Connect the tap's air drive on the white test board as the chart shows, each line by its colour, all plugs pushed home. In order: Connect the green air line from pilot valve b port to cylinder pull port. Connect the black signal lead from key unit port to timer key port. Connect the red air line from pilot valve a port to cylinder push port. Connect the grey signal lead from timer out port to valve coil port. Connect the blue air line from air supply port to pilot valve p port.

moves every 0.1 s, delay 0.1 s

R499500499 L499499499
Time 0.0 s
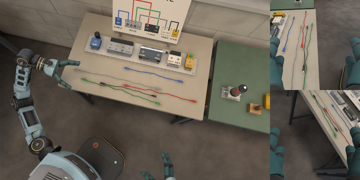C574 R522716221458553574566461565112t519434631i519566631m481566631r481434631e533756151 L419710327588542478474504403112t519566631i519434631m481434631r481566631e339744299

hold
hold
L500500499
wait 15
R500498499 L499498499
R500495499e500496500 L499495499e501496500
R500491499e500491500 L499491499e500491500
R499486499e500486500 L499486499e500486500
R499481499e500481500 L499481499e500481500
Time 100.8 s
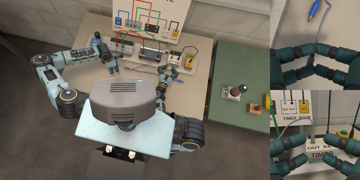C574 R555760363537500593593500463023t519481609i519520609m481520609r481480609e537734240 L465770363515599500521497402000t519506610i519494610m481494606r481506606e393690330

L493540486500502509500
L494539489
L497530493t500496497i500507495m500501499r500499499e507510500
L498519495t500506503i500496502m500493505r500508505
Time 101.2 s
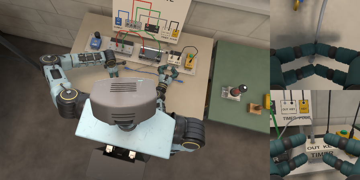C574 R555760363537500593593500463023t519481609i519520609m481520609r481480609e537734240 L462782359500600500518500402000t519506610i519494610m481493606r481506607e398695332

L500508498t500518506i500480506m500479509r500521509
Lt500524507i500472507m500474509r500526509
Lt500522505m500472510r500522507
Lm500471510r500513503
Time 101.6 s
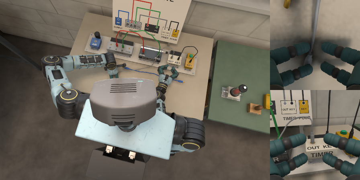C574 R555760362537500593593500463023t519481609i519520609m481520609r481480609e537734240 L462786358500600500518500402025t519521615i519480615m481487608r481521614e399696332

Lm500478506
Lt500506501i500497501m500494502r500505501
L500500498i500497501
L500494498t500505501i500499501r500504501
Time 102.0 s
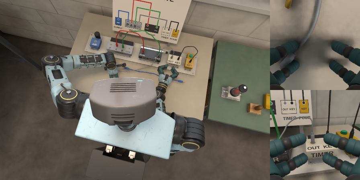C574 R555760363537500593593500463023t519481609i519520609m481520609r481480609e537734240 L462786359500600500518500402049t519532617i519467617m481466617r481532617e399696332

L500486498t500492493i500508493m500508493r500492493
L500476499t500489492i500511492m500511492r500489492
L500474499t500490493i500510493m500510493r500490493
L500481499t500491497i500508496m500509496r500491496
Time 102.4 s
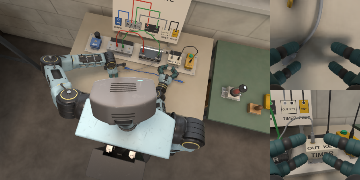C574 R555760363537500593593500463023t519481609i519520609m481520609r481480609e537734240 L462783358500600500518500402040t519528612i519472613m481471613r481528613e398695332

Lt500500499i500501499m500501499r500499499
L501496499t500497499i500503499m500503499r500497499
Li500503499m500503499r500498499
Lt500496498i500506497m500506497r500495497
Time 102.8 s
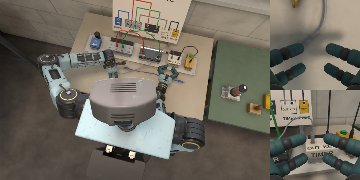C574 R555760363537500593593500463023t519481609i519520609m481520609r481480609e537734240 L462778358500600500518500402029t519522609i519477609m481477610r481522609e397693332

Lt500499500i500501500m500501500r500499500
Lt500498500i500503499m500503499r500497499
Lt500500501i500500501m500500501r500500501
L501499498t500498499i500503499m500503499r500497499
Lt500500501i500499501m500499501r500500501
